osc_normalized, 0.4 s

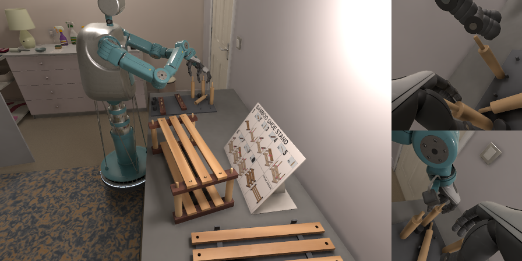R 560 -63 231, 0 0 -100, 92 39 0, 44, tips 15 17 124, 21 76 125, 4 76 125. L 648 37 130, 0 0 -100, -94 35 0, 40, tips 15 -20 124, 21 -75 125, 4 -74 125. Base. Camera 250 -1546 767, 18 81 -55, 98 -21 0

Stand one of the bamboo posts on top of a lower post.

[0.000, 0.000, 0.000, 0.000, 0.000, 0.000, 0.25, 0.000, 0.047, -0.007, 0.000, -0.027, 0.000, 0.000, -0.013, 0.000, 0.000, 0.000, 0.000, 0.000, 0.000, 0.000, 0.40, 0.000, -0.037, -0.001, 0.000, 0.036, 0.000, 0.000, 0.046, 0.000, 0.000, 0.000, 0.000]
